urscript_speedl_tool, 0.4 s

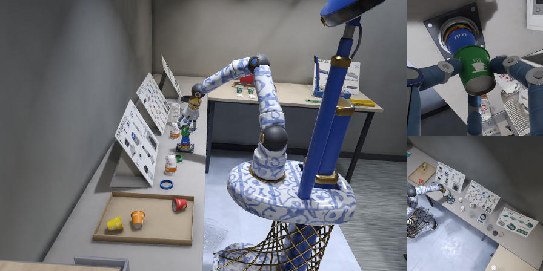R -46 743 1490, -22 95 23, -64 -32 69, 38, tips 0 -26 146, 24 14 146, -24 13 146. Base. Camera 877, 3 46 88, 100 -7 0

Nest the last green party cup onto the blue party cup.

speedl(in_tool([-0.007, -0.026, 0.083, 0.00, 0.00, 0.00]), a=5)
rq_move(214)
set_thumb([0.000, 0.000, 0.000])
set_index([0.000, 0.000, 0.000])
set_middle([0.001, 0.003, 0.002])
set_base([0.000, 0.000, 0.000])
